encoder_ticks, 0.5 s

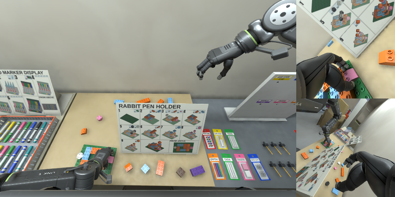R joints 111 66 -99 105 129 -73 -49, 450 -220 421, 0 1 -100, 7 100 1, 51, tips 13 7 105, 20 71 105, 6 71 105, -8 34 56, -18 33 50. L joints 17 64 -88 130 -21 -63 91, 264 200 32, 0 2 -100, -99 13 0, 37, tips 12 -13 104, 20 -63 105, 5 -63 105, -8 -36 48, -19 -35 44. Torso joints 819. Base. Head 0 52. Camera 128 0 703, 62 0 -78, 0 -100 0
3316,2796,924,3242,3514,1221,1490,51,13,7,105,20,71,105,6,71,105,-8,34,56,-18,33,50,2239,2781,1046,3525,1812,1332,3084,37,12,-13,104,20,-63,105,5,-63,105,-8,-36,48,-19,-35,44,819,0,0,2048,2048,2635

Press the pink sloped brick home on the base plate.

3316,2795,924,3241,3514,1222,1490,51,13,8,105,20,71,105,6,71,105,-8,34,55,-18,33,50,2223,2803,1046,3607,1865,1275,3065,51,12,-7,104,20,-71,105,5,-71,105,-8,-35,54,-19,-34,47,819,0,0,2048,2050,2637
